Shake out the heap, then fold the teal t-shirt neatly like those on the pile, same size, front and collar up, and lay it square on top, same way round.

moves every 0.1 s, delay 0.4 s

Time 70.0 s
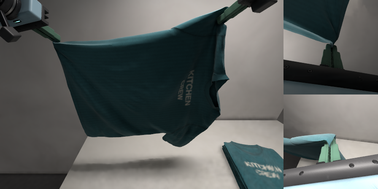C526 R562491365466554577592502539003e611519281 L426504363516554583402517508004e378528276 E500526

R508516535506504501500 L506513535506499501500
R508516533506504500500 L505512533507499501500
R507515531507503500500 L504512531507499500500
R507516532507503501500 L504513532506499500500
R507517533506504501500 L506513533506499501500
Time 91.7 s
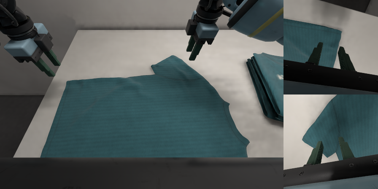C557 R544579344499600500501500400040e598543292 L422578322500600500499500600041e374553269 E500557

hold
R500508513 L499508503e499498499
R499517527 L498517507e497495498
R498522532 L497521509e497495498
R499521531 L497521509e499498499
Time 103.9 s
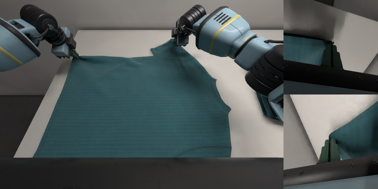C557 R543600401499578563502563422002e578553297 L418601368500593537498463593003e385558278 E500557

L500500500
hold
B503500500
B514500500
B527500500
B534500500
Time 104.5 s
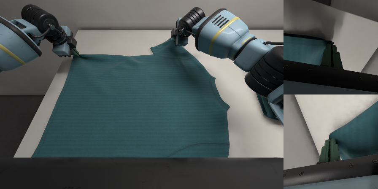C557 R543600403499575566501566425002e578554297 L418601370500592539498461592003e386558278 E500557

B529500500
B514500500
hold
hold
R500499499 L500499499501500500500
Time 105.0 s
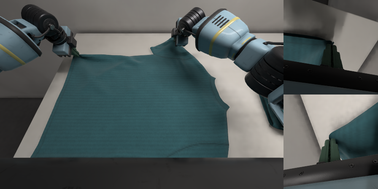C558 R543600402499575566501566425002e578553295 L418601370500592538498462592003e386558276 E500557

hold
hold
hold
hold
hold
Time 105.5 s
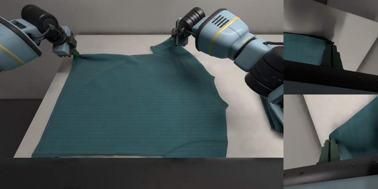C557 R543599403499575566501566425002e578554298 L418600370500592539498461592003e385558279 E500557

hold
R500486498499500500500 L500496499
R500472496 L500492499501500500500
R500466493499500500500 L500490498502500500500
R500469489498500500500 L500491496
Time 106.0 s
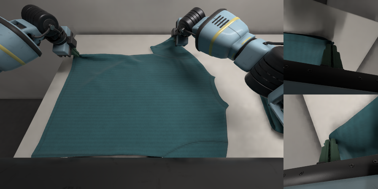C557 R543600403499575566501566425002e578554297 L418601370500592539498461592003e385558278 E500557

R500470485 L500491495501500500500
R500471482498500500500 L500491494501500500500
R501473478 L500492493502500500500
R500474475498500500500 L500493491
R500477471 L500494490501500500500
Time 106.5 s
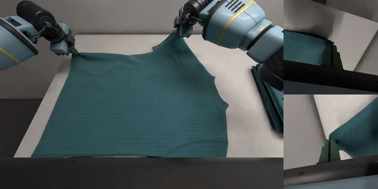C557 R543585399499576564501564424002e582548297 L418597369499591540499460591003e384557277 E500557

R499479468498500501500 L500494489501500500500
R500481466 L500494488501500500500
R500483464498500500500 L500495488501500500500
R500488462 L500496487501500500500
R500491461498500500500 L500497486501500500500
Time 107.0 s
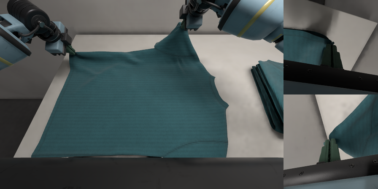C557 R543573387499578563502563422002e593541294 L418593365499590543499457590003e380556274 E500557

R500494459498500500500 L500498486501500500500
R500496458498500500500 L500499486501500500500
R499500458498500500500 L500501486501500500500
R499503458497500500500 L500501486501500500500
R500507459e514498489 L500502486501500500500
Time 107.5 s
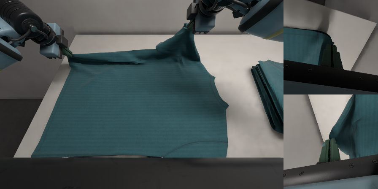C557 R544564365499579561501561421002e605538288 L418590357499589545499455589003e375556270 E500557

R500510460498500500500 L500503486501500500500
R500514460498500500500 L500504486501500500500
R500517462497500500500 L501504487502500500500
R500519465 L500505488
R499521467498500500500 L500507489501500500500
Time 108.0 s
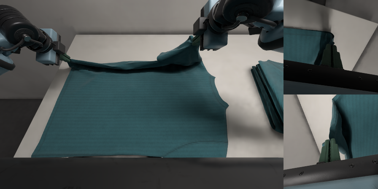C557 R544565342499581559501559419002e614537282 L418591349499588547499453588003e371556264 E500557

R500524470498500500500 L500507490501500500500
R500526473498500500500 L500508491501500500500
R500528476498500500500 L500509492501500500500
R500530479498500500500 L500509493502500500500
R500531483498500500500e502513496 L500510494
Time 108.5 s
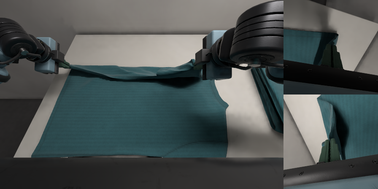C557 R544575323499583556502556417002e619541277 L418594343499587549498451587003e367556259 E500557

R500533486498500500500e502513496 L501511496
R500533491498500500500 L500510498501500500500
R500532494498500500500 L500510498502500500500
R500520497 L500506499
hold
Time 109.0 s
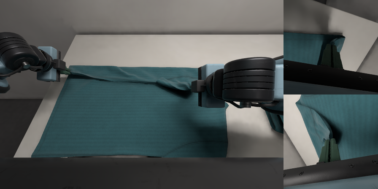C557 R544591312500584554502554416002e621548275 L418599339499586551499449586003e365558255 E500557

R500500500 L500500500
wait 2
R500501501 L500501496
L500501492
R500502501 L500502491
R500502501 L501502491
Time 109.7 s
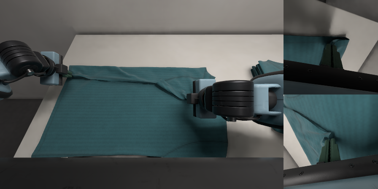C557 R544602310500585552501552415002e622554273 L418602338499585552499448585003e365559254 E500557

R500502501 L500502491
R500502501 L500501492
L500501495
hold
L500500500
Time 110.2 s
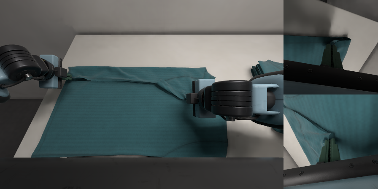C557 R544602310500585552502552415002e622555273 L418603335499585552498448585003e364559251 E500557

hold
R500500500500500500518 L500500500500500500518
L500500501
L500499502
L501499503
R500499500
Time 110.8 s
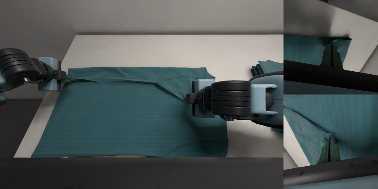C557 R544603311500585552502552415002e621555273 L418603332499585552498448585003e363559250 E500557

L500500502
R500498499500500500504 L500498502500500500504
R501491498497500500500 L500490499497500500500
R501483497495500501500 L499482496494500500500
R502479496494500501500 L498478495493501500500
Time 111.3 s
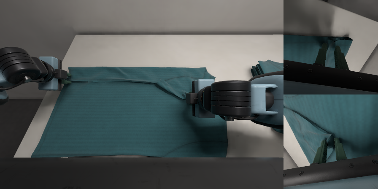C557 R544603311500585552502552415020e621555273 L419603333499585552499448585021e363559251 E500557

R502478496493500500500 L498478494493501499500
R501478497493500500500 L499477494494500500500
R501480496494500500500 L498479495494500500500
R501488497496500500500 L499487497496500500500
hold
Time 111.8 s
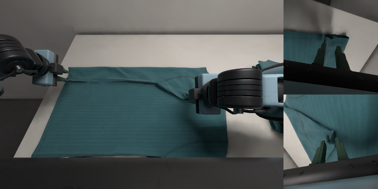C557 R545597309499588547501547412024e622551273 L418597332499589546499454589025e364556252 E500557

hold
hold
hold
R499503506497493499526
R498505513494486497500e499496502
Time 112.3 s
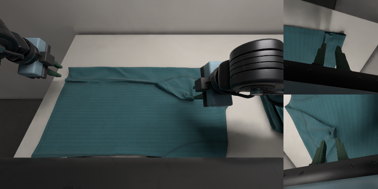C557 R545589308499592539501539408024e622547274 L418588330500592539499461592025e364553255 E500557

R498507515493483497500
R498507515493483497500
R498507514493484496500
R498506514494484496500
R498506515494483497500
R498506515493483497500
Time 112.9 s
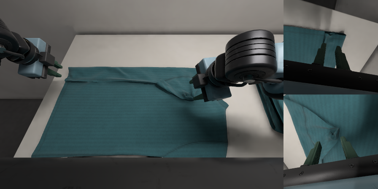C557 R545590312496595532518532407050e621546275 L418588330500592539499461592025e364553255 E500557

R498507514493484497500
R498507514494484497500
R498507514494484496500
R498506515493483496500
R498506515493483497500
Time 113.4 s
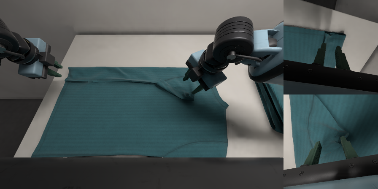C557 R544594319495598519545519413050e617546279 L418588330500592539499461592025e364553255 E500557

R498507513494485497500
R498511507496491498500
R498514501499497499500
R499515498
R498514496
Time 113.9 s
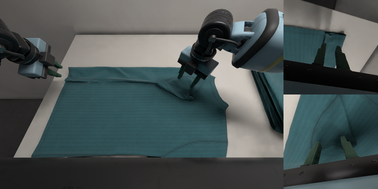C557 R543597327498600505571505430050e609547285 L418588330500592539499461592025e364553255 E500557

R493509492e500501500
R489503487 Le499496500
R487499484
R487500484
R487500484
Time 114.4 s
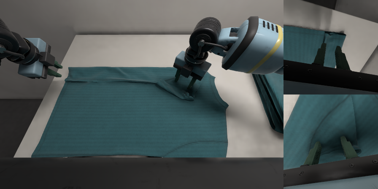C557 R541605328500600500578500438050e606550287 L418588330500592539499461592025e364553255 E500557

R487500484
R487500484
R487500484
R487500484
R487500484
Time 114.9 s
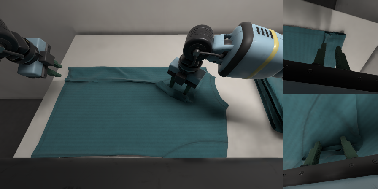C557 R535605320500600500578500438050e605550287 L418588330500592539499461592025e364552254 E500557

R487500484
R487500484
R487500485
R488499485
R492490488
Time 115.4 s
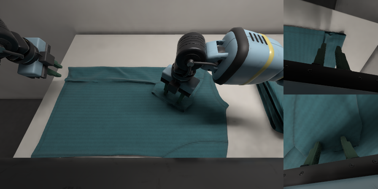C557 R529605313500600500578500438050e602551289 L418588330500592539499461592025e364552254 E500557

R497479492
R499474494
R500474494e501485501
R499474494e501483501
R499476494
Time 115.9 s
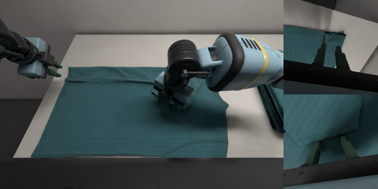C557 R522603304500600501578500438050e598551291 L418588330500592539499461592025e364552254 E500557

R499485496
hold
R500500500
hold
B499500500
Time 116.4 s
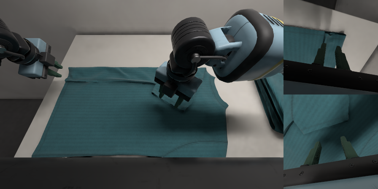C557 R521591301500600501578500438050e598544292 L418589330500592539499461592025e364552255 E500557

B492500500
B480500500
R500499498500500500500 B466500500
B454500500
B445500500
B440500500
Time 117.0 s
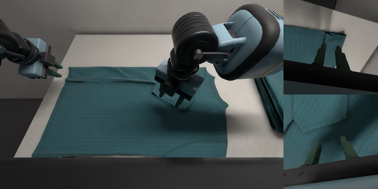C558 R521589300500600500578500438050e598543291 L418589330500592539499461592025e364552254 E500557

B440500499
B443500499
B449499500
B459499500
B472500500
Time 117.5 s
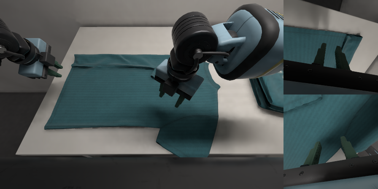C557 R521589300500600500578500438050e598543292 L418589330500592539499461592025e364552254 E500557

B486500500
hold
hold
hold
hold
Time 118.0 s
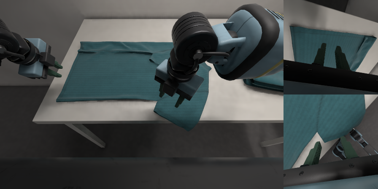C557 R521589300500600501578500438050e597543293 L418588330500592539499461592025e364552255 E500557

hold
hold
hold
R506499500500507500492 L500499497497500500518
R513497500500514500500 L501497494494500500500
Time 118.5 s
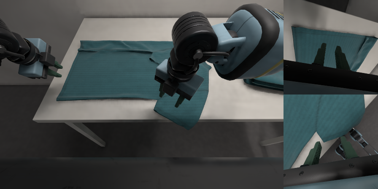C557 R521589300500600500578500438050e598543292 L418589330500592539499461592025e364552254 E500557

R516496501500517500500 L502496494492500500500
R516497501500517500500 L502497494492500500500
R515497500500516500500 L501497494492500500500
R515497500500516500500 L501497494492500500500
R516496500500517500500 L501497494492500500500
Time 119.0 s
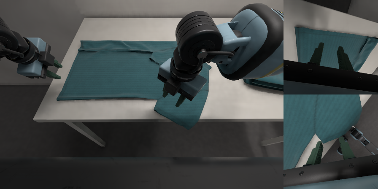C557 R524588300500600500572500430042e600543291 L418588329500594535499465594042e364552255 E500557

R516497501499517500500 L501497493493500500500
R516497501499517500500 L501497493493499500500
R515497501500516499500 L501497494492500500500
R515496500500516499500 L502497494492500500500
R515497500500517500500 L501497494492500500500
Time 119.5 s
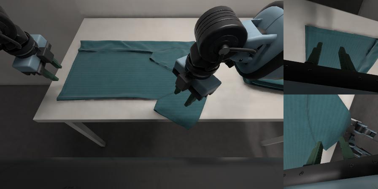C557 R532586300500600500546501411042e608542286 L419586325500598521499479598043e367551259 E500557

R515497500500517500500e514495489 L501497494492500500500
R514497501500515500500 L501497494493500500500
R509498501500509500500 L501499496
hold
L500500500499500500500
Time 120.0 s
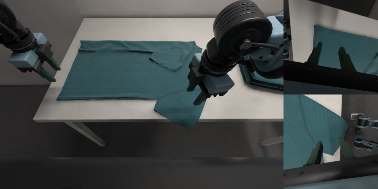C557 R541585301500600500516500401042e615542281 L419585322500600507499493600043e369550263 E500557

hold
L500500500
R501502500 L500502498
R506513498 L497514492
R511525497 L495526486
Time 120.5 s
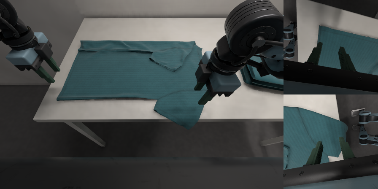C557 R545584301500600500502500400042e618541278 L420584320500600500499500600043e370550264 E500557

R512529496 L494529485
R510527496500501500500 L495527487501499500500
R507522497 L496523491
R504518499 L498519494500500500500
R502515499 L499515497
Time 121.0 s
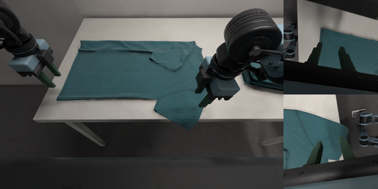C557 R547589301500600500502500400042e620543276 L418590317500600500499500600043e368552261 E500557

R501513500 L500513499
R500512500 L500513500
R500512500 L500512500
L500507500
R500502500
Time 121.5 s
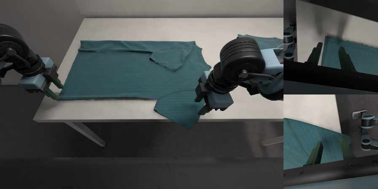C557 R551600300500600500501500400042e623549273 L417601313500600500498500600043e365555255 E500557

R500500500
hold
hold
R500501500 L500501500
R500502500 L500502500
R500503500 L499503500
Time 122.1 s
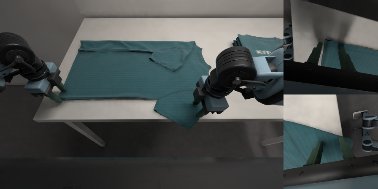C557 R551606300500600500501500400042e623551272 L417606313500600500498500600043e365557255 E500557

R500503500500500500491 L500503500500500500491
L500502500
hold
R500501500 L500501500
R500502500500500500490 L500502500500500500490
R500503500500500500490 L500503500500500500490
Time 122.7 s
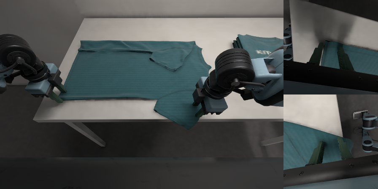C557 R551607300500600500501500400033e623552272 L417607313500600500498500600033e365557255 E500557

R500503500 L500503500
R500503500 L500503500
R500503500499500500492 L500503500500500500492
hold
hold
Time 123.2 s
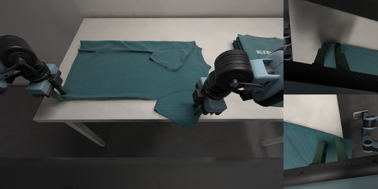C557 R551608300500600500501500400023e623552272 L417608313500600500498500600024e365558255 E500557

hold
R500503499500500500493 L500503499499500500493
hold
hold
hold
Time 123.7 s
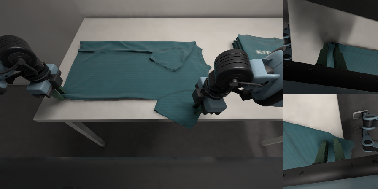C557 R551608300500600500501500400016e623552272 L417608313500600501498499600016e365558255 E500557

R500502500499500500495
hold
R500503500
hold
hold
hold
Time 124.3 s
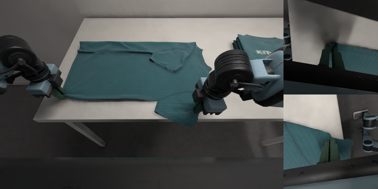C557 R551607300500600500501500400000e623552272 L417608313500600501498499600008e365558255 E500557

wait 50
R500499500 L499500500
R500495500 L499496500
R500492500 L500493500499500500495
R500490500 L500491500
R500490501 L500491501
R500491501 L500491501
hold
R500498500 L500498500
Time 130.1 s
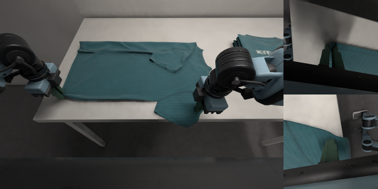C557 R551606300500600500501500400000e623551272 L417606313500600500498500600004e365557255 E500557

hold
hold
hold
R501500500500492500540
R501500501500485500540
R501500501500483500540
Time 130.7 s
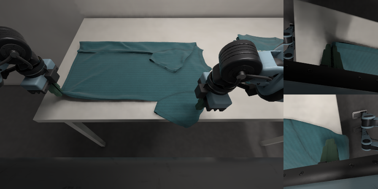C557 R551602300500600500501500400000e623550273 L417603313500600500498500600004e365556256 E500557

R501501500500483500527
R502501500501483500500
R502500500501483500500
R501500500500483500500
R501500501500483500500
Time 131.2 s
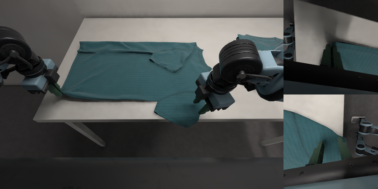C557 R551602300500600500522500402042e623550273 L417603313500600500498500600004e365556255 E500557

R501500501500483500500e501496500
R501500500500483500500
R501500500500483500500 L500500500
R502501500500484500500
R501504500500490500500
